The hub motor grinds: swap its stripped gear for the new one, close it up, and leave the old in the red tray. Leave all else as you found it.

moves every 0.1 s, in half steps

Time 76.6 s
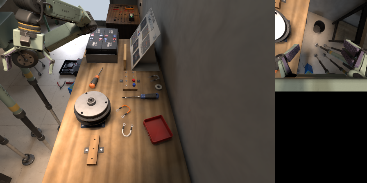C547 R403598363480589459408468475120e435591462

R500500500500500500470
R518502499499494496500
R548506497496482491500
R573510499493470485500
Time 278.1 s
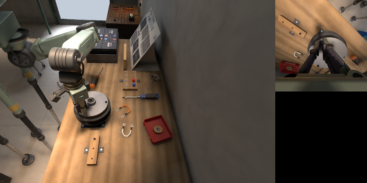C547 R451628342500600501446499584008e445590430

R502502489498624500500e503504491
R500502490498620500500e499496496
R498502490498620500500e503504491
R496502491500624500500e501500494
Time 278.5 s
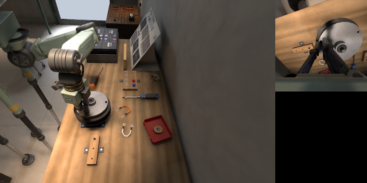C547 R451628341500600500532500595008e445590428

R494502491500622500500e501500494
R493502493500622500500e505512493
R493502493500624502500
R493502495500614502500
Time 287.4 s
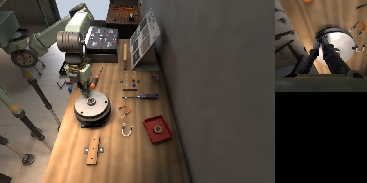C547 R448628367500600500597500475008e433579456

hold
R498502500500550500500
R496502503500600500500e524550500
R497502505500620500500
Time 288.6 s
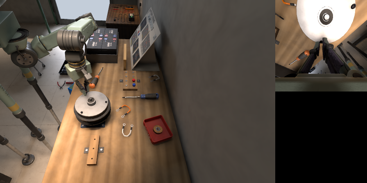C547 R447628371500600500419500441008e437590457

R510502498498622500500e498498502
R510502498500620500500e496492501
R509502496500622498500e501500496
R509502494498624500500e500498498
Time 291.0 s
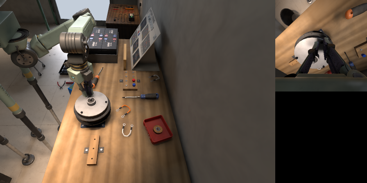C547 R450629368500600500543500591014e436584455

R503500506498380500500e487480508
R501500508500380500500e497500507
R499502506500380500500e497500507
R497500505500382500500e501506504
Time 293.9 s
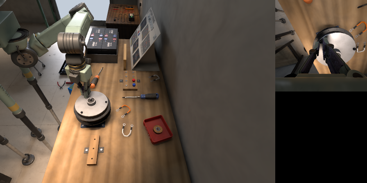C547 R448629367500600500596500472009e433579456

R495498505500594500500e523548502
R495498505500618500500
R497498507500622500497
R497498507500620500500e507520503
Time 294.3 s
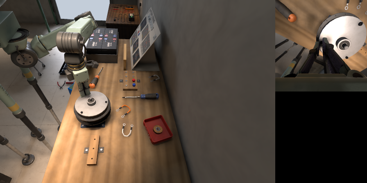C547 R446629368500600500549500413008e437589456

R499498506500620500500e501506504
R501498506500622500500e497500507
R503498506500622500500e495498509
R505498505500620498500e499504504
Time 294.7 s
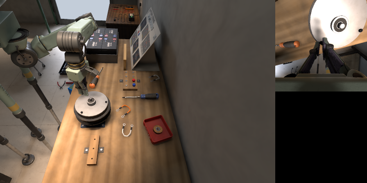C547 R446629370500600500463500407008e437590457

R505498503500620498500e497498505
R507498503500620500500e500502502
R506498501500622500500e498496500
R508498499500622500500e498496500
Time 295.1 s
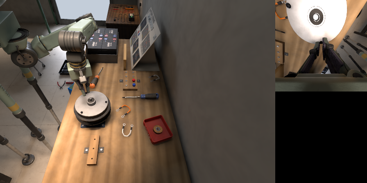C547 R447629371500600500405500470008e437590458

R508498497500622500500e502500498
R505498495500620500500e500496500
R505498495498624500500e502502498
R503498493498624500500e500496498
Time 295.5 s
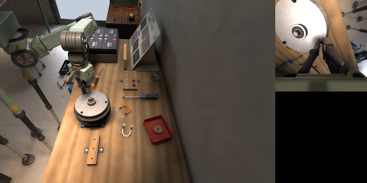C547 R449629371500600500417500556008e437590457

R503498491500622500500e502498498
R501498492500622500500e501496496
R499498492500620500500e505504493
R497498492500620500500e505504493
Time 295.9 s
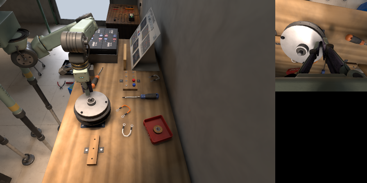C547 R450629369501600500492500600008e438590456

R495498493500620502500e501494494
R495498493500622502500e503500493
R493498495500622502500e509516492
R491498495500620500500e505506493
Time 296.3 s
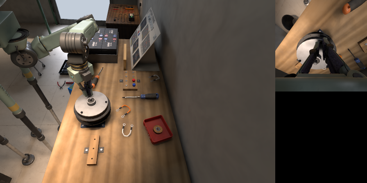C547 R449629368500600500573500568008e439591455

R491498497500612500500e504506497
R494498499500570500500
R496498501500528500500
hold
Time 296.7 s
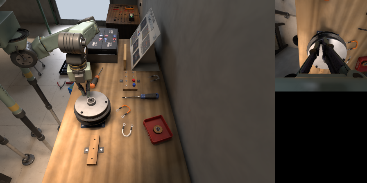C547 R448629367501600499598500521008e439593454

hold
R500498502502450502506
R503498504502400502500
R503498504500380500500
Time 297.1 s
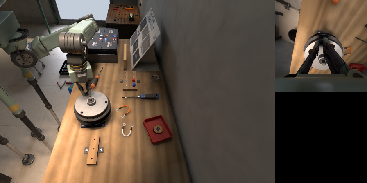C547 R449629368500600500584500553014e438589455

R505500505500378500500e472448513
R505500505500378500500e477460510
R503500506500378500500e487480508
R501502506500380500500e497500507
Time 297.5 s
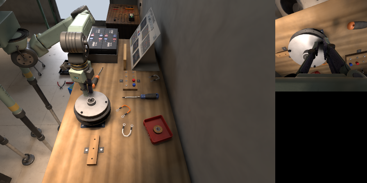C547 R449629369500600500511500599014e434581457

R499500506500380500500e493494507
R497500507500378500500e495500507
R497500507500378500500e501508506
R497500505500380500500e497500507
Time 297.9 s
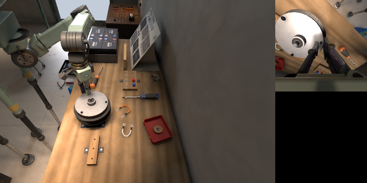C547 R449629370500600500429500571014e433582458

R494500503500380500500e497498505
R492500501500378500500e495494505
R494500499500380500500e498498502
R494500499500378500500e498496500
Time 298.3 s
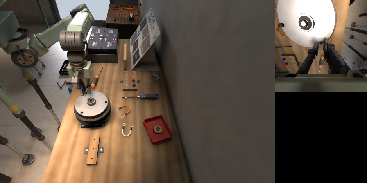C547 R448629370500600500401500489014e432581459

R493500497500380500500e496494501
R495500497500380500500e502500498
R495500497500380500500e506508497
R497500494500376500500e503502495
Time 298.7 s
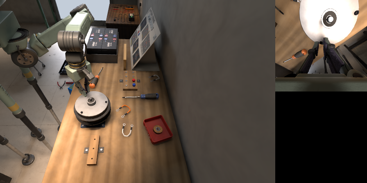C547 R447629370500600500445500416014e433581458

R497500494500376500500e503502495
R499500494500378500500e507508495
R501500494500380500500e507506493
R503500493500378500500e505502493
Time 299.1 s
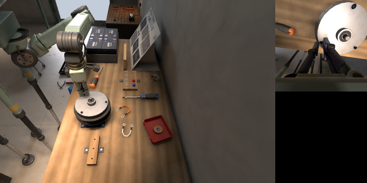C547 R446629369500600500532500405014e434581457

R503500493500380500500e503500493
R505500495500380500500e499494496
R506500497500386500500
R504500497500428500500
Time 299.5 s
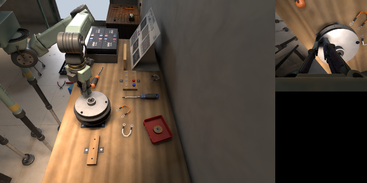C547 R447629367500600500593500463014e433579456

R500500500500472500500
hold
hold
hold
hold
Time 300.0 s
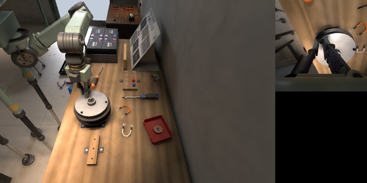C547 R447629367500600500597500475014e432577456

R498500500500550500493
R496500503500600500500e525550502
R496500503500620500500
R495500505500620500500
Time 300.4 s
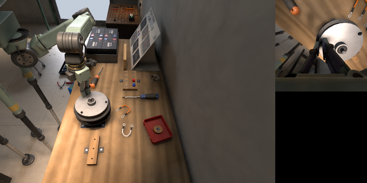C547 R447629368500600500567500426009e436585456

R497500507500622500500e511530504
R499500506500622500497e507520503
R501500506500620500500e499504504
R501500506500620500500e499502504
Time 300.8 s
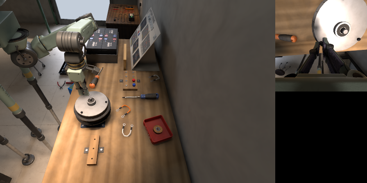C547 R446629369500600500485500401008e437590457

R503500506500622500500e497500507
R505500503500620500500e497496505
R505500503500620500500e500504502
R506500501500622500500e498498502
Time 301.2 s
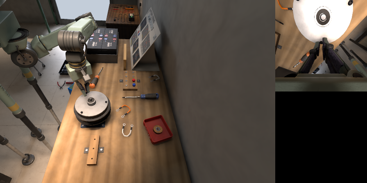C547 R447629371500600500414500449008e437590458

R506500501500624500500e500502500
R506500499500622500500e500498498
R506500497500620500500e501498496
R505500495500620500500e503500495
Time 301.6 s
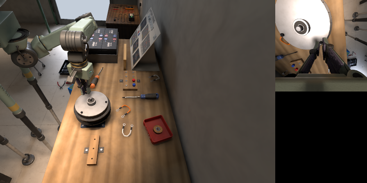C547 R449629371500600500407500536008e437590458

R505500493500622500500e501496496
R503500493500620500500e503502495
R501500492500622500500e501496496
R501500492500622500500e505506493
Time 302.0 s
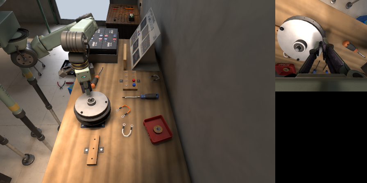C547 R450629370500600500470500595008e437589456

R499500492500622500500e501500496
R497500492500622500500e503500493
R495500493500620500500e502498498
R495500495500620502500e509514492
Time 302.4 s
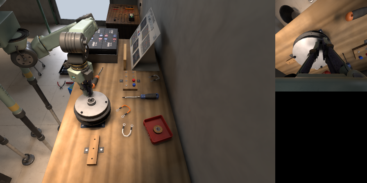C547 R449629368501600500556499583008e438590455

R493500495500620502500
R493500497500612500500e506514497
R496500499498570500500e494490503
R498500498500526500500
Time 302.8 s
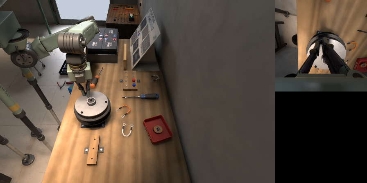C547 R448629367501600500597500523008e439592454

hold
hold
R502500502500450500506
R504500501500400500500
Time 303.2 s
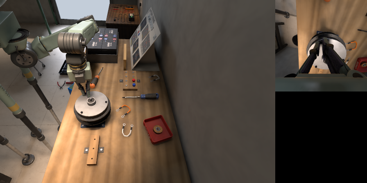C547 R449629367500600500594500533008e438590454

R505500503500378500500
R505500505498380500500e472450513
R503500508498376500500e480468512
R501500506500378500500e493492507
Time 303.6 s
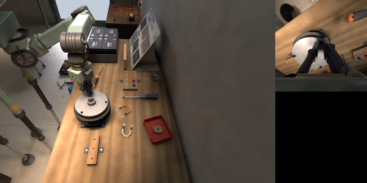C547 R449629368500600500533500595014e434581457

R501502506500380500500e499504506
R501500506500380500500e499504506
R499500506500378500500e495496507
R497500505500380500500e497500507
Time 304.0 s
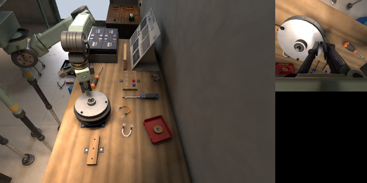C547 R449629370500600500448500585014e433581458

R495500505500378500500e493494507
R495500505500382500500e497498505
R494500503500378500500e497498505
R494502499500378500500e496494503
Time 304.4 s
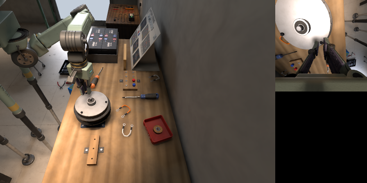C547 R448629371500600500401500512014e432581459

R494500499500378500500e498496500
R493500497500380500500e500500500
R493502497500380500500e500500498
R495500495500380500500e504504497
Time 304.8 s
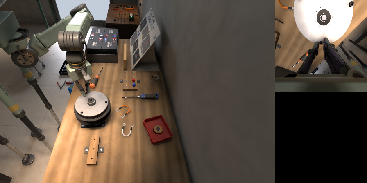C547 R447629370500600500429500430014e432580459

R497500494500380500500e505506495
R499500494500378500500e503502495
R501500494500380500500e505504495
R501500494500378500500e509508494
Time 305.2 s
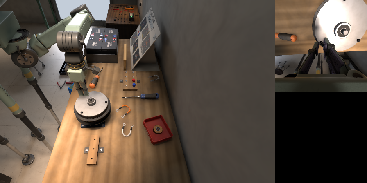C547 R446629369500600500509500400014e433581457

R503500493500378500500e503498493
R503500493500378500500e503500493
R503500495500378500500e495488497
R506500497500388500500
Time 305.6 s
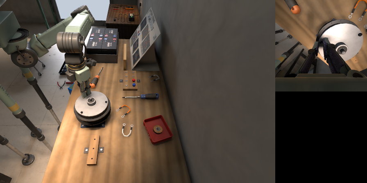C547 R447629368500600500584500445014e433580456

R504500499500428500500
hold
R500502500500496500500
hold
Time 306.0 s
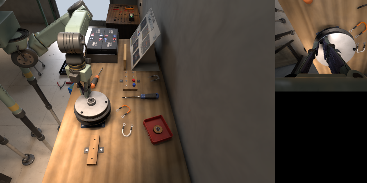C547 R448629367500600500597500474014e431576456

R500500500500508500493
R498500500500550500500e514528501
R494500503500594500500
R495502505500618500500
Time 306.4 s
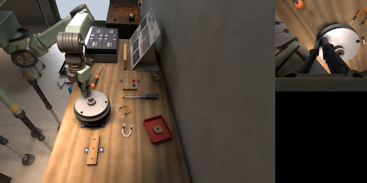C547 R447629368500600500582500442008e434581456

R495502505500620500500e526556497
R497502507500622500497
R499502506500620500500e509524503
R501502506500622500500e499502504
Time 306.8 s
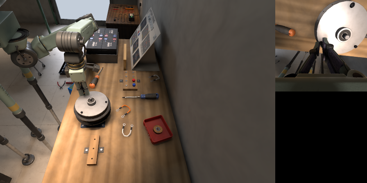C547 R446629369500600500507500400008e438590456

R501502506500620500500e498502502
R503502506500620500500e497500505
R505502505500622500500e500504500
R505502503502620500500e498498502
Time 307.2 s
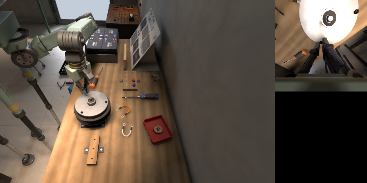C547 R447629370500600500427500432008e437590458

R506502501500622500500e500500500
R506502501500620500500e500500500
R506502499500620500500e500498498
R506502497500620500500e503502493
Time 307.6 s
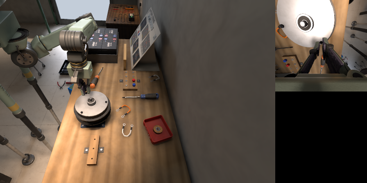C547 R448629371500600500401500515008e437590458

R505502495500620500500e501496494
R505502493500620500500e503500493
R503502493500622500500e501496494
R501502492500622500500e501498496
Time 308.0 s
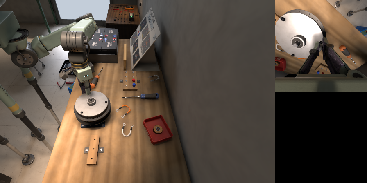C547 R449629370500600500449500586008e437590457

R501502492500622500500e503498493
R499502492500622500500e505504493
R497502492500624500500e505504493
R495502493500624500500e501496496
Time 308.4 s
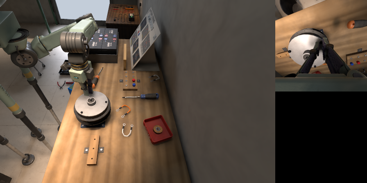C547 R450629368500600500535500594008e438590455

R495502493500622500500e503502495
R493502495500620500500e513526492
R493502497500614502500
R496502499500572502500
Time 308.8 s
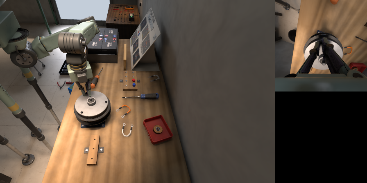C547 R449629368500600500594500533008e440594454

R498502498500528500500
hold
hold
R502502502500450500506
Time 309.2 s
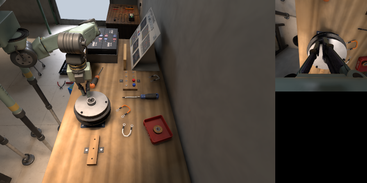C547 R448629367501600500598499521008e441595453

R504502501500400500500
R505502503498378500500e476452514
R505502505498380500500
R505502507500378500500
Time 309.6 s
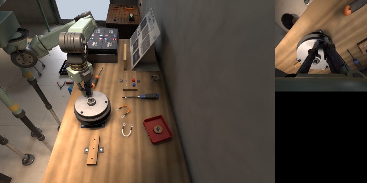C547 R449629368501600500553500585014e436586456

R503502506500378500500
R501502506498380500500e487482508
R501502506498378500500e499508508
R499502506500380500500e499504506
